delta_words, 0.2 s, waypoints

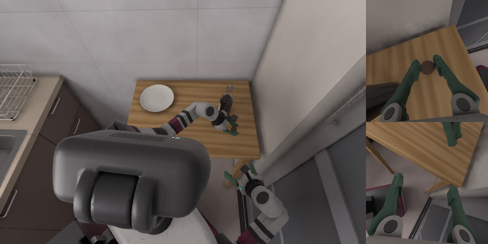R 200 823 236, -19 70 69, 97 1 26, 100. L 214 853 454, 70 71 -8, -12 1 -99, 29. Camera 919, -4 86 51, 100 5 0

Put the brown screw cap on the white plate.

R left 1 tipaway 0 L left 40 up 16 away 24 tipnear 1 ccw 5 close 29
